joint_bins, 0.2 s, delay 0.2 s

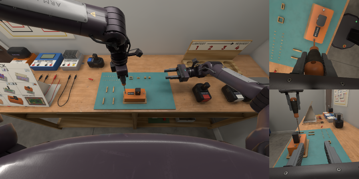R joints 62 53 -85 61 -40 75 -153, 547 -212 1038, 0 99 -11, 100 0 0, 46. L joints 127 17 -124 106 -60 29 -82, 453 60 1110, -1 0 -100, -98 -21 1, 33. Torso joints 832. Base. Head 0 58. Camera 126 -2 1528, 53 0 -85, 0 -100 0

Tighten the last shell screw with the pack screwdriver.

128 128 128 128 128 128 128 107 119 132 139 126 115 123 208 56 128 128 128 128 128 128
